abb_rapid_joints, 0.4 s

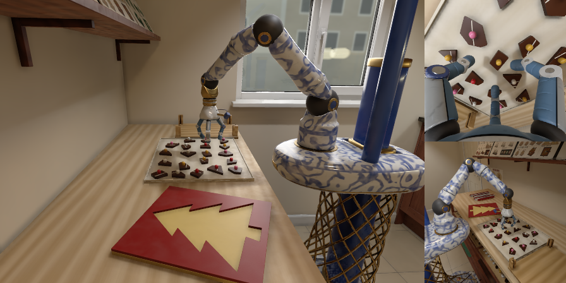R joints -19 42 -54 108 43 53 -77, 468 -161 88, -1 1 -100, 93 36 -1, 67, tips 0 -49 146, 33 19 140, -33 19 140. Torso joints 581. Base. Camera 525 909 435, -6 -95 -32, -100 6 2
MoveAbsJ [-18.7,42.3,-53.9,108.3,42.7,53.3,-77.0], vmax, fine, tool0;
g_MoveTo 66.7;
Set_thumb [0.0,-48.7,146.5];
Set_index [32.7,18.7,140.2];
Set_middle [-32.7,18.6,140.2];
Set_torso [580.9];
Set_base [0.0,0.0,0.0];

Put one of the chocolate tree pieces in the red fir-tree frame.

MoveAbsJ [-17.0,46.5,-51.2,107.0,47.5,50.8,-74.8], vmax, fine, tool0;
g_MoveTo 34.7;
Set_thumb [0.0,-30.4,133.0];
Set_index [20.2,11.8,132.7];
Set_middle [-19.0,11.1,132.5];
Set_base [-0.1,-0.1,0.0];
